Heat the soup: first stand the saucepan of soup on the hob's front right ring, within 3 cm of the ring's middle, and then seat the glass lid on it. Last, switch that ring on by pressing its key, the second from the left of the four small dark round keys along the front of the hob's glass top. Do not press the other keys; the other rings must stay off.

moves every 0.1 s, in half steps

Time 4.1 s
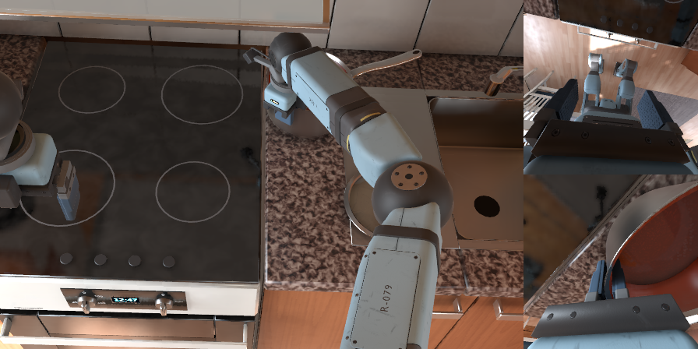C553 R524722447505600507555492583008e556654353 L436656348500600500600500499094e336624345

hold
R501500499500502500500
R501498499
R501486499
R500470500
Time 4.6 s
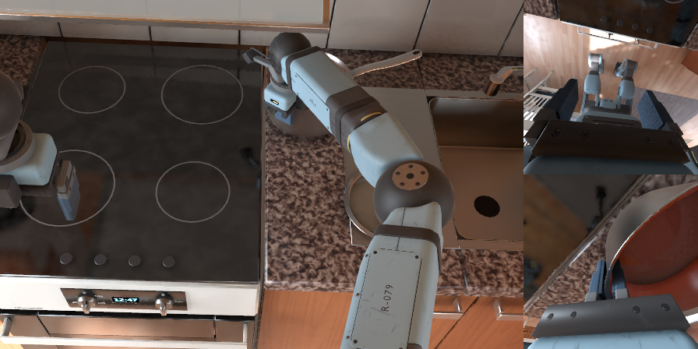C553 R524721447505600507555492583008e556654352 L436657348500600500600500499094e336624345

R500460500
R499456501
R500462500
hold
R501490501
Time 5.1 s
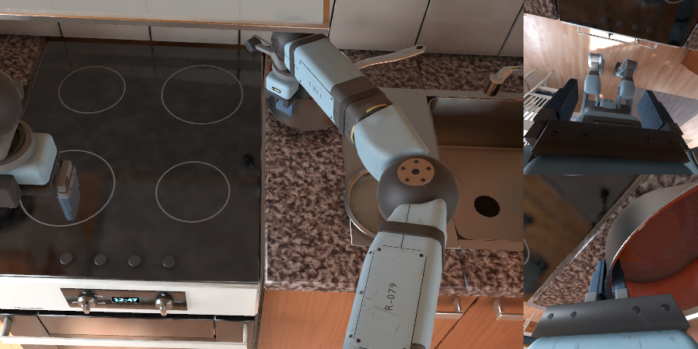C553 R524714447503600505556494583008e557651352 L436656348500600500600500499094e336624345

hold
R500490500506500494500
R500490500507500493500
R494490494508500494500
R484492485508500494500
